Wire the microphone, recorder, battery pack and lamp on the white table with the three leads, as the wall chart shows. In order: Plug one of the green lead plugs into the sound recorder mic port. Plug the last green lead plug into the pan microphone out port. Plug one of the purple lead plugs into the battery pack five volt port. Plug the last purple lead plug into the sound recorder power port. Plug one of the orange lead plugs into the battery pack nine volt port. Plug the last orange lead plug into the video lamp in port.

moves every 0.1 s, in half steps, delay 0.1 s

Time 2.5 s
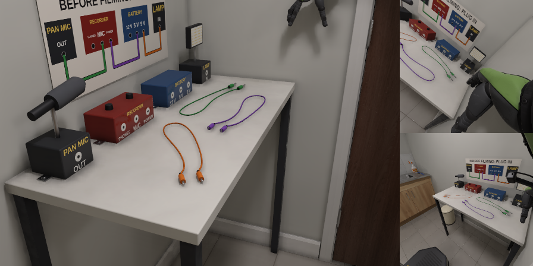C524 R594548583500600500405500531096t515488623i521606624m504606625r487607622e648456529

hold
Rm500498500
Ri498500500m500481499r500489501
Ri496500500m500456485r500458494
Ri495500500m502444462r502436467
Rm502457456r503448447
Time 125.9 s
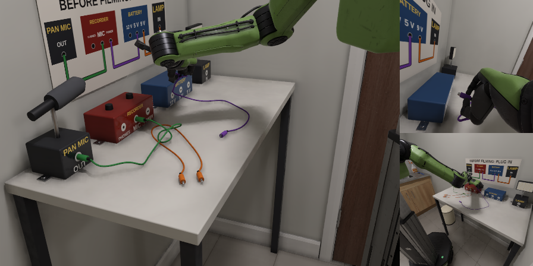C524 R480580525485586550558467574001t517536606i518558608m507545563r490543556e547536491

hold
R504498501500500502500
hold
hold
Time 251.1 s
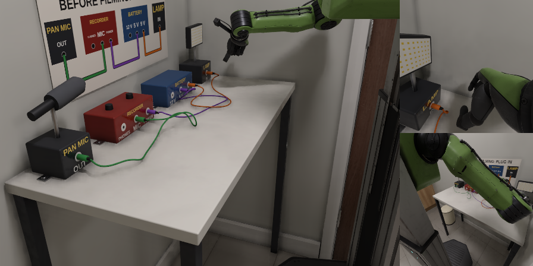C524 R529581602472590532542481589025t517519607i516575608m506544574r490541566e605538568

R563452471516496471500
R547464479512496478500
R526480488505498487500
R512492495
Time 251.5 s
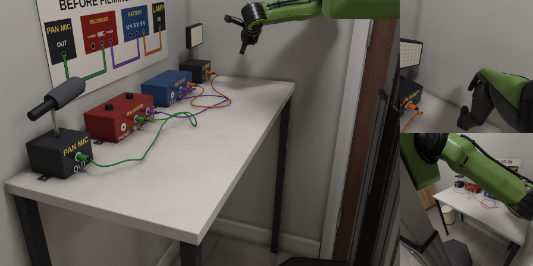C524 R542572597487591540534466588025t516519607i516575608m506544574r490541566e610528574

R502498500500500498500
hold
R500500500
hold
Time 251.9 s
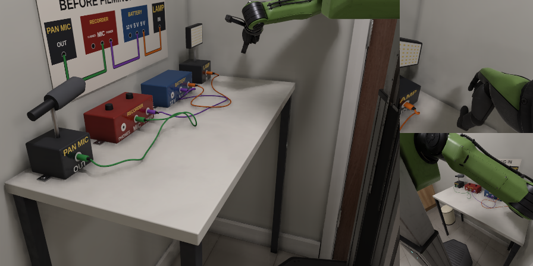C524 R542571596488591541533465588025t516519607i516575608m506544574r490541566e610527574

hold
hold
hold
hold
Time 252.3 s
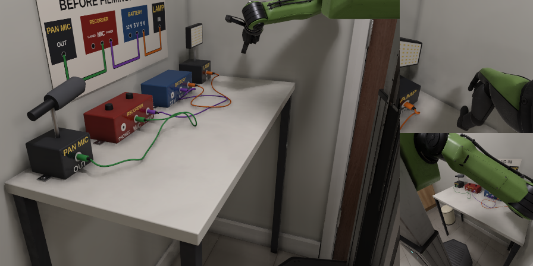C524 R543571596488591541533465588025t516519607i516575608m506544574r490541566e610527574

hold
hold
hold
hold
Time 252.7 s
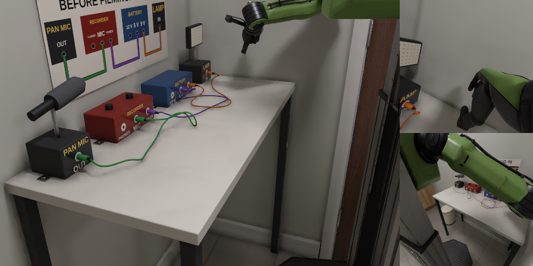C524 R542571596488591541533465588025t516519607i516575608m506544574r490541566e610527574

hold
hold
hold
hold
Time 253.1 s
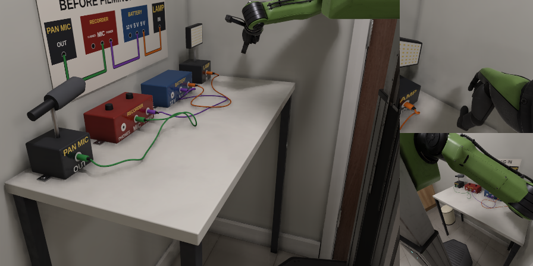C524 R542571596488591541533465588025t516519607i516575608m506544574r490541566e610527574

hold
hold
hold
hold
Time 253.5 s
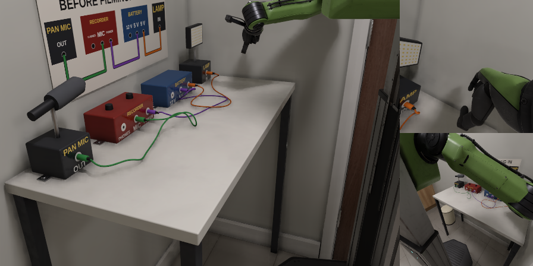C524 R542571596488591541533465588025t516519607i516575608m506544574r490541566e610527574

done
